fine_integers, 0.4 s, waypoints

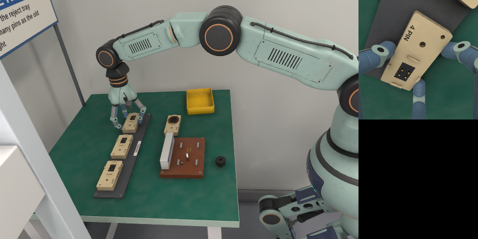R 639 -124 823, 0 1 -100, 100 1 0, 60, tips 0 -38 147, 32 20 147, -32 20 147. Base. Camera 309 647 1376, 15 -80 -58, -99 -11 -10
63943,-12408,82254,-22065,-22309,-65,6023,0,-3844,14711,3213,2010,14712,-3219,2021,14654,0,0,0

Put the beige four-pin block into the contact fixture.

63948,-12407,82563,-22063,-22310,-71,566,0,-1427,13829,650,265,13556,-611,252,13545,1,2,0
